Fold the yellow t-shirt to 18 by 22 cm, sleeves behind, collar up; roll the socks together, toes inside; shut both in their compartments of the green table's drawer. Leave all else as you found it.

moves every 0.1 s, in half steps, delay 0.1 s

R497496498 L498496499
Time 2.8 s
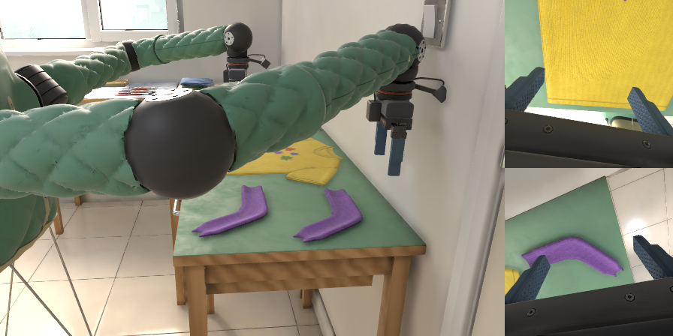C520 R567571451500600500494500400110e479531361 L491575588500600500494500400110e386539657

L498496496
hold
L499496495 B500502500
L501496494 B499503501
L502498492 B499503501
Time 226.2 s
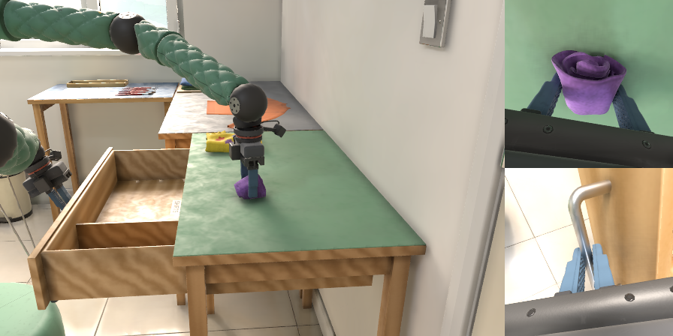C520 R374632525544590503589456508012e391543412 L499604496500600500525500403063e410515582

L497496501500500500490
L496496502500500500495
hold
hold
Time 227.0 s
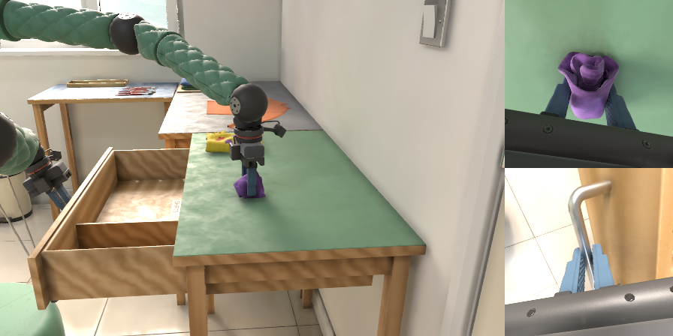C520 R374632525544590503589456508012e391543412 L499604496500600500525500403038e410515581

hold
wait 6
L497496505
Le492514474
Re501492498
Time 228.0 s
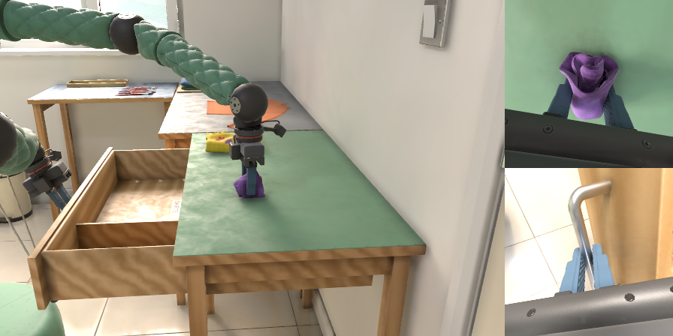C520 R374632525544590504589456508012e391543412 L499604496500600500525500403035e410515581

L496494502
hold
hold
hold
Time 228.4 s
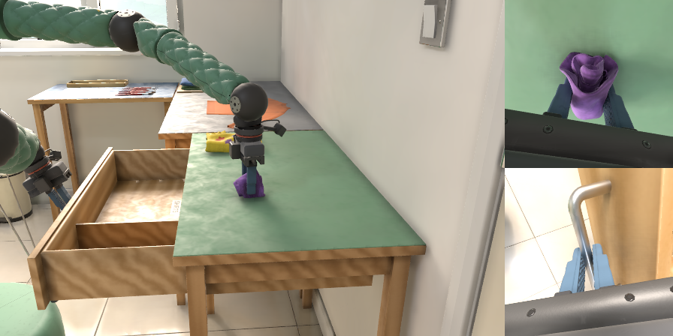C520 R374632525544590503589456508012e392543413 L499604496500600500525500403035e410513581

L495490501498500499497
L493484500498500499495
L493478500497500498500
L489476496
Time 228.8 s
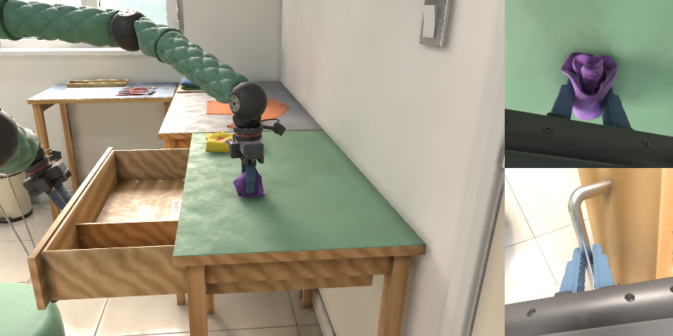C520 R374632525544590503589456508012e392543413 L499603496500600500525500403031e410512582

L481470493496502500500
L470468487496502500500
L461466484494504499500
L450472478496506500500
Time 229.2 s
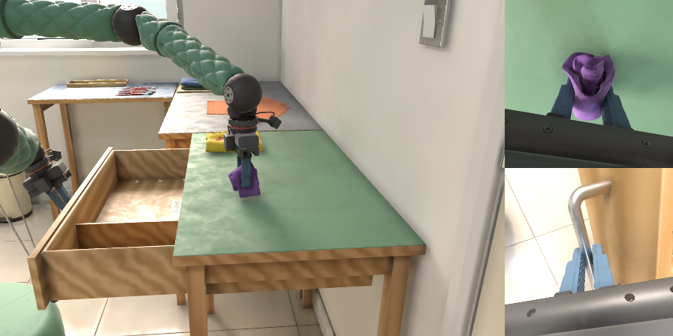C520 R374632525544590504589456508012e392543413 L496598495501600497524497403031e411508587

L440482476496506500500
L435492473496504500500e501494503
L428496472496504500500
L420496471498504499500
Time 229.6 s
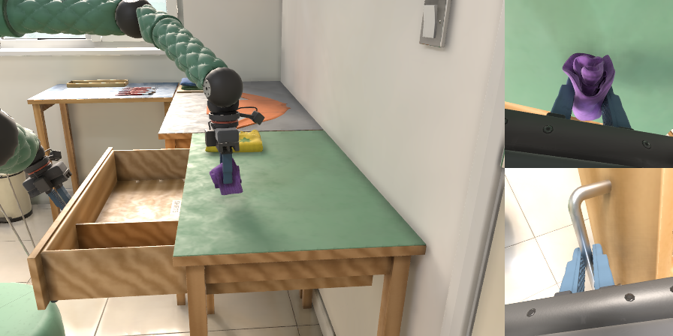C520 R374632525544590504589456508012e392543413 L483595489502600493520493402031e412502593

L411498470497506501500
L409496469e500494493
L405498467497504501500
L405498467498504499500
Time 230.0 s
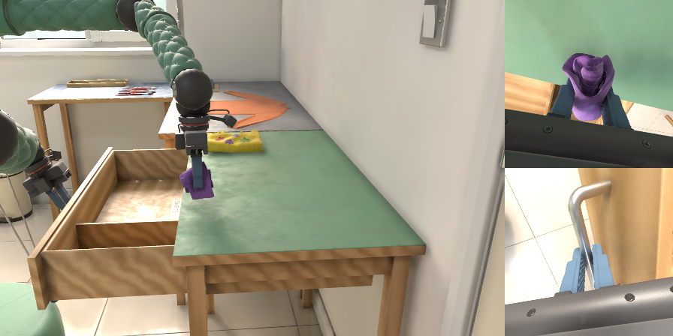C520 R374632525544590504589456508012e392543413 L465595482502600492517492402031e412497595

L408500471497504501500e499502490
L413498474497504501500e498496487
L420500478497504501500
L430502482497504501500
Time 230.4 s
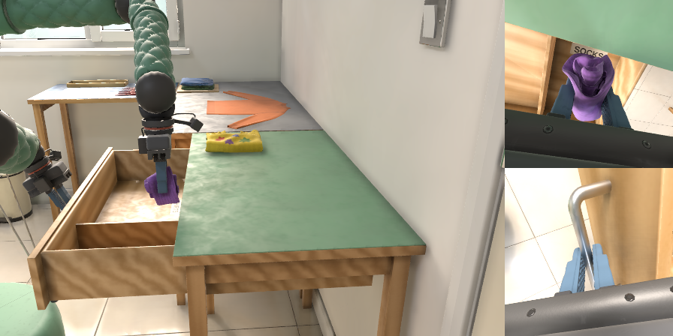C520 R374632525544590504589456508012e392543413 L448595476502600491515490402031e412495595

L436510486497502501500
L441518486496502500500e500518488
L444528488496502500500e500524484
L450536491496502500500e500528488
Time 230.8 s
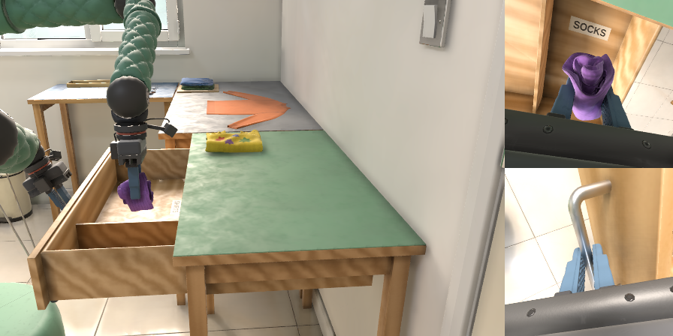C520 R374632525544590504589456508012e392542413 L435598473502599488513488402031e412494594

L457546493e499534486
L472546497
L481546496
L489548498
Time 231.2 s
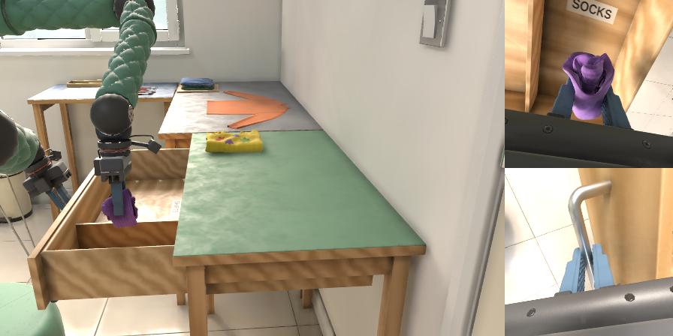C520 R374632525544590504589456508012e392543413 L426609471502599486512486402031e412500591

L491554499
L494552499498502499500e498550485
L496548500e497544482
L497538501e496536486
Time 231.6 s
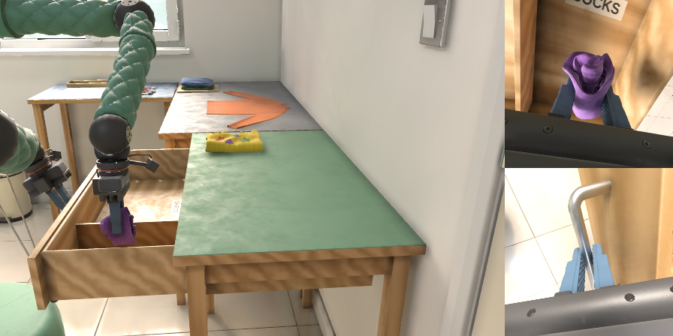C520 R374632525544590504589456508012e392543413 L425619470502599486512486402031e412506590

L496520502e498528492
Le499518495
hold
hold
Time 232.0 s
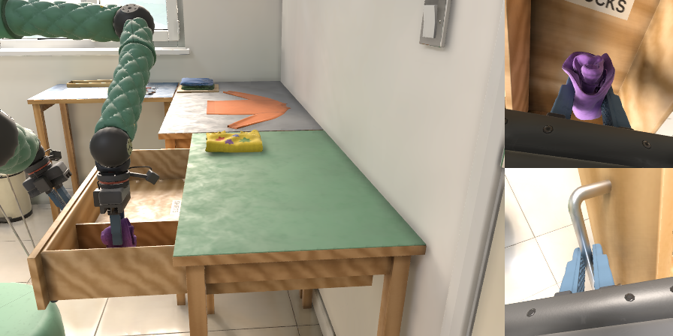C520 R374632525544590503589456508012e392543413 L425624470502599486511486402031e412509589

L497498501
L499498502
L499506506
L498516511502500501500
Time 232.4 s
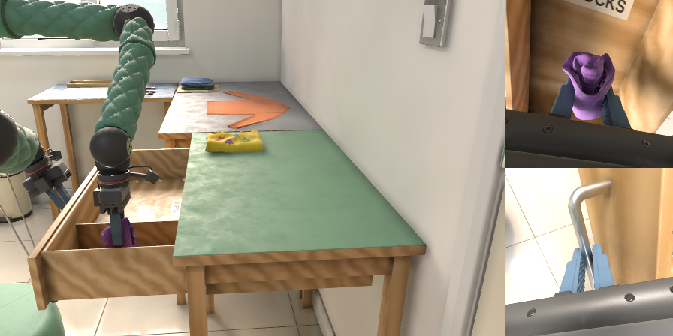C520 R374632525544590503589456508012e392543413 L425625470502599486511486402031e412509589

L496528514
L496532514503500499500
L496534514504500500500
L495528509504500500500
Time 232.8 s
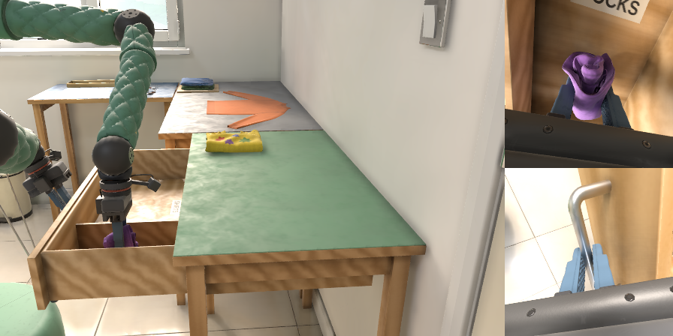C520 R374632525544590503589456508012e392543413 L425632473501599488511488401031e411514589

L496524502504500500500
L499522495504500500500e492540482
L500518488504500500500e491550481
L499514486504500500500e490550482
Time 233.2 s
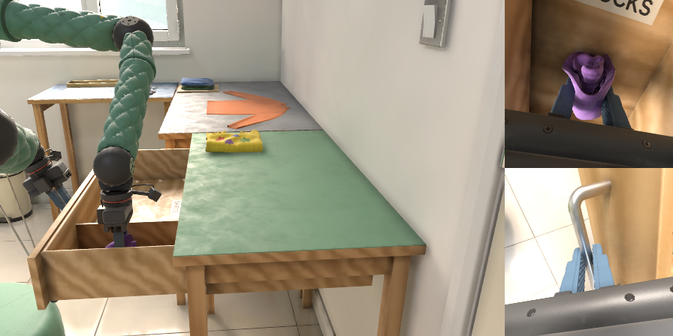C520 R374632525544590503589456508012e392543413 L424637472501600492511492401031e410520586

L500512484
L499510483
L501506482
L499502486498500499500
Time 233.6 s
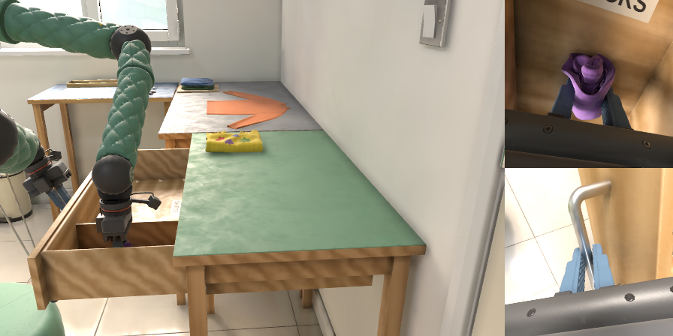C520 R374632525544590503589456508012e392542413 L425639469500600493511493401031e409524583

L499500490490500497500
L499498497483500497512
L499498506485500498500
L497496512494500499517
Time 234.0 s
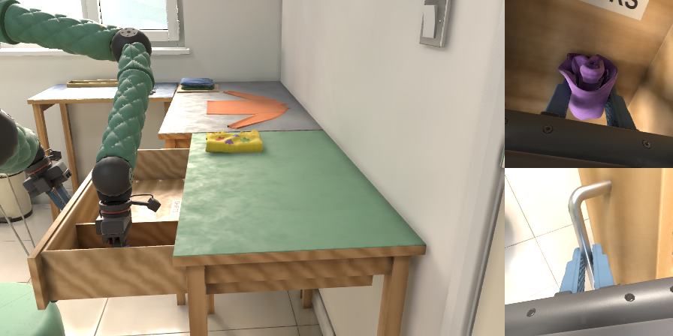C520 R374632525544590503589456508012e392542413 L425640467502599485511485402043e409526586

L498496515498500499500
L495498516500500500513
L496496514
L497496512502500501513
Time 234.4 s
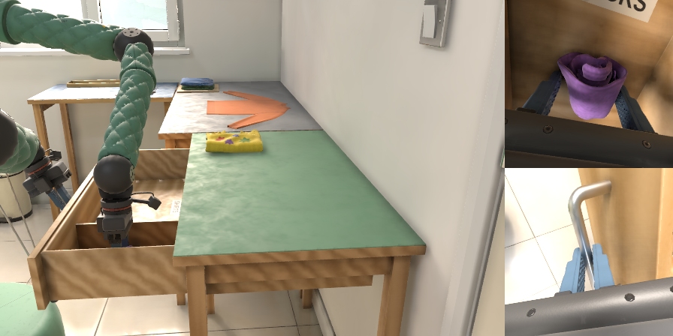C520 R374632525544590503589456508012e392542413 L425640469502599484511484402069e410526589

L498494511503500499500
L498496508504500500512
L497494505
L498496503502500501500
